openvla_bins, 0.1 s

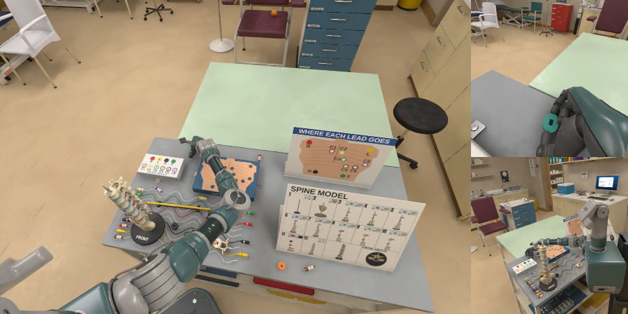R -232 -33 1228, -48 50 72, 1 -82 58, 19, tips 17 22 106, 17 69 107, 6 43 72, -10 40 64, -21 39 58. Base. Camera 969, -5 -58 -82

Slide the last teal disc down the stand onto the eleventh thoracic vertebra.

128 127 126 128 128 128 10 128 130 128 129 126 128 128 128 127 128 128 127 128 129 127 128 128 128
